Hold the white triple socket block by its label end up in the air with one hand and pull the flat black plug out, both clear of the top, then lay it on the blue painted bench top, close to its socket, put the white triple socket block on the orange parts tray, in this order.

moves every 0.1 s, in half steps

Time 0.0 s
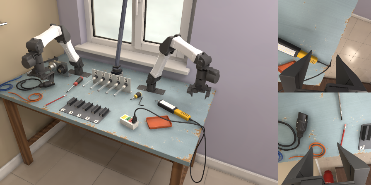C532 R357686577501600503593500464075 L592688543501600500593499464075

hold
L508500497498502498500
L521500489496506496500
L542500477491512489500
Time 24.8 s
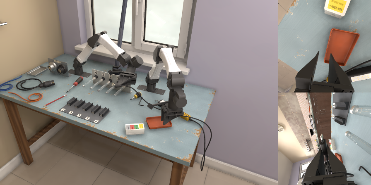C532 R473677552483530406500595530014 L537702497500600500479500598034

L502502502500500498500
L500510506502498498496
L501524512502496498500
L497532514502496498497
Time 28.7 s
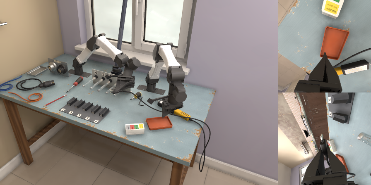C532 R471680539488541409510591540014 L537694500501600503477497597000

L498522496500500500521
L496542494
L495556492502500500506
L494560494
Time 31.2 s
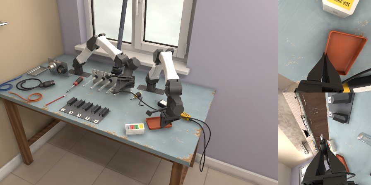C532 R471680539488541409510591540014 L536712498501600503477497597002

hold
hold
L498504500500500500506
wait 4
L500498500
L500490500
L496476498
L498460494500502500500
L501446492
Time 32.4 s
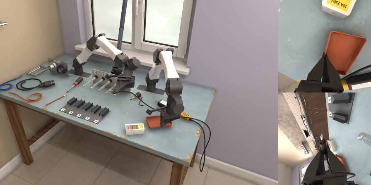C532 R471680539488541409510591540014 L536709498500600505477496597002

L496440494
L498442496
L498448498
L498456496
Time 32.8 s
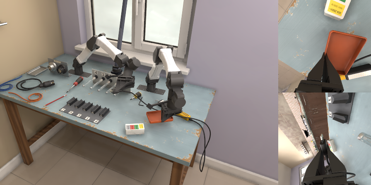C532 R471680539488541409510591540014 L536699497500600505477496597002

L498468498
hold
hold
hold
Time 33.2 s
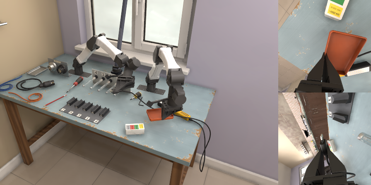C532 R471680539488541409510591540014 L536696497500600504477496597002

R499504492502500498500
R497506480504498494500
R497508462509498489500
R496510444513498485500
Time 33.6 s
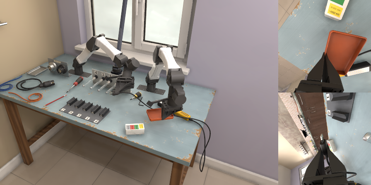C532 R471681534492545411515589544014 L536696497500600504477496597002

R493516429517498481500
R493526425520498477500
R498542436518500475500
R507554452514504473500
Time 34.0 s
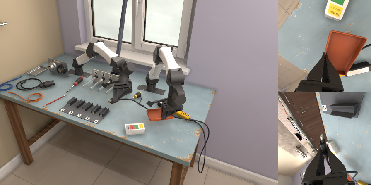C532 R471687521501555417528580553014 L536696497500600504477496597002

R512566471512506475500
R513568485507508478500
R513564493505506484500
R510554497503504488500
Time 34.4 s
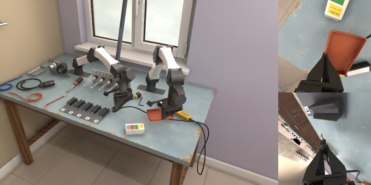C532 R473699518505559419541572556014 L536696497500600504477496597002

R508548501
R504546500
R498544496500502500500
R496538496
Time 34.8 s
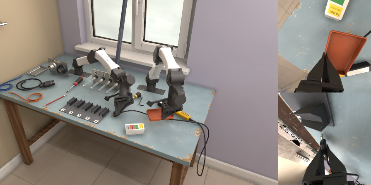C532 R475706519506559419543571555014 L536696497500600504477496597002

R496530498
R500528504
hold
R496530506
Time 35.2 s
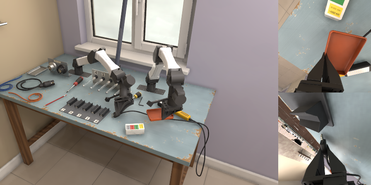C532 R475706517506557418544572553014 L536696497500600504477496597002

hold
hold
R494530506
L498494500
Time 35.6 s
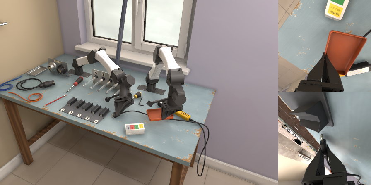C532 R475706517506556418544572553014 L536696497501600504477496597002

L500500506500500500500
L499510514502500498500
L498522524504500498500
L506530530506500498500
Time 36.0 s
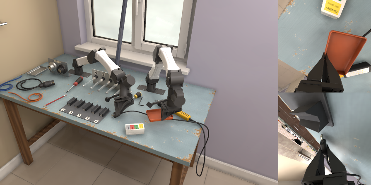C532 R475706517506557418544572553014 L536699499501600506477494597002

L502534530506500498500
L502534526504500498500
L503532516
L503530508500500498500
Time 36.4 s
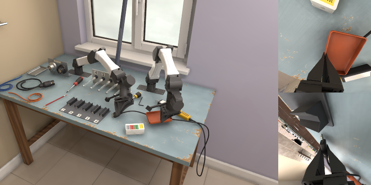C532 R475706517506557418544572553014 L536707504502599510477491597002

L502526502
L500524502
L502520502
L502516502502500500522
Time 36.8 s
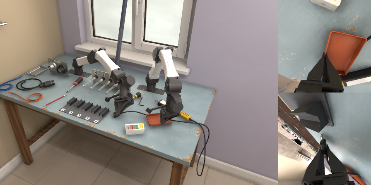C532 R475706517506557418544572553014 L537710504503600509477492597003

L498512502
hold
hold
hold
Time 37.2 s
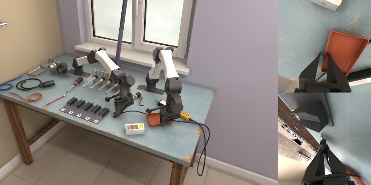C532 R475706517506557418544572553014 L537711504503600509477492597024

hold
hold
hold
L500498504
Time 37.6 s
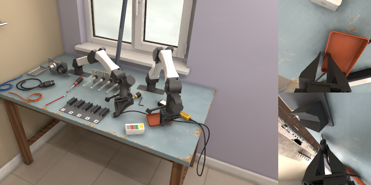C532 R475706517506557418544572553014 L537711504503600509477492597024

L498488502502500500505
L492470499500500504500
L484456495498502506514
L459454483493504516500
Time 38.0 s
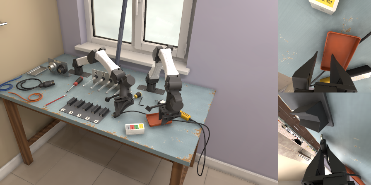C532 R475706517506557418544572553014 L535707504501600510478491597042

L442460472488504523513
L422468463486506531500
L411474458484508535513
L409480458485508537500
